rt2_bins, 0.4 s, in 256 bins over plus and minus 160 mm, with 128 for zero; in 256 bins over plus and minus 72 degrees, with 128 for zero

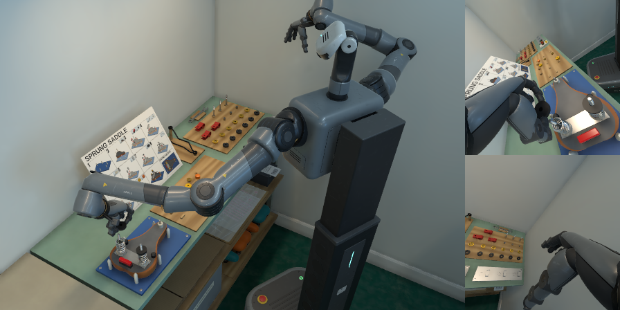R 550 -253 501, 0 0 -100, 100 0 0, 96, tips 17 -13 122, 29 106 123, 6 107 125, -18 107 121. L 256 690 167, 0 0 -100, -57 82 0, 17, tips 17 -23 108, 26 -69 109, 6 -45 64, -14 -43 57. Base. Camera -789 953 1287, 65 -44 -62, -54 -84 3

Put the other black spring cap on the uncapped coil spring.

0 128 128 128 128 128 128 0 128 128 128 128 128 128 128 128 128 128 128 128 125 137 119 128 128 131 250 128 128 128 128 127 128 128 128 128 128 128 128 128 128 128
